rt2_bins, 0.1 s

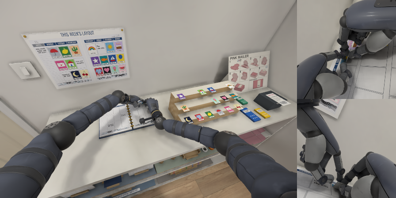R 714 -81 32, 73 26 -64, 67 -6 74, 0, tips 15 43 124, 17 54 124, 7 45 63, -10 42 56, -22 41 51. L 703 -15 8, 6 -5 -100, -74 67 -8, 0, tips 33 -78 95, 32 -120 116, 6 -41 64, -10 -37 59, -22 -38 54. Base. Head -9 42. Camera 130 -12 606, 73 -12 -67, -15 -99 0

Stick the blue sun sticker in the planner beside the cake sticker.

0 128 128 128 128 128 128 255 128 128 128 128 128 128 128 128 128 128 128 128 128 128 128 128 128 128 128 128 128 255 128 128 128 128 129 128 128 128 128 128 128 128 128 128 128 128 128 128 128 128
